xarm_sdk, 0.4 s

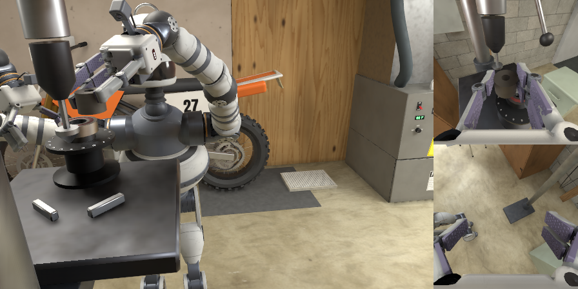R 330 -240 1129, 36 50 -79, 88 -46 11, 120. L 634 -36 1306, 87 -41 -29, -43 -90 0, 38. Camera 1133 99 1410, -93 8 -37, 10 99 -3
right.set_servo_cartesian([329.8, -240.4, 1129.3, 172.4, -37.3, 66.8])
right.set_gripper_position(850)
left.set_servo_cartesian([634.1, -35.8, 1306.4, -179.2, -73.0, -26.1])
left.set_gripper_position(269)

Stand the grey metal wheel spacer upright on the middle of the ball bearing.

right.set_servo_cartesian([329.9, -240.5, 1129.4, 172.3, -37.3, 66.8])
left.set_servo_cartesian([627.5, -60.7, 1302.5, -179.4, -73.1, -26.0])
left.set_gripper_position(201)
